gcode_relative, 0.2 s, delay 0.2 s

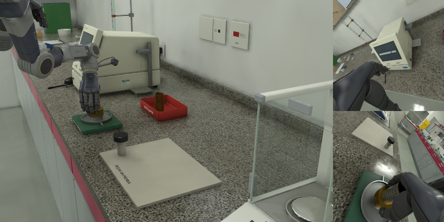R 445 -195 67, 0 0 -100, -80 -59 0, 52, tips 15 14 124, 21 81 125, 4 81 126, -12 75 122, -28 77 109. L 493 143 370, 0 0 -100, -100 0 0, 96, tips 15 12 123, 21 -106 124, 4 -106 125, -13 -107 122, -28 -104 102. Base. Camera -598 -1092 550, 82 45 -35, 48 -88 -1

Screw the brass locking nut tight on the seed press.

T1 G91 G1 X-0.6 Y0.2 Z-0.1 A0.0 B0.0 C0.0 S58.5
T1 M100 (thumb) 0.1 -5.0 0.1
T1 M100 (index) 0.2 4.5 0.0
T1 M100 (middle) 0.0 3.9 0.0
T1 M100 (ring) 0.0 4.2 0.0
T1 M100 (little) -0.1 4.2 0.0
T2 G91 G1 X-0.3 Y-0.4 Z0.2
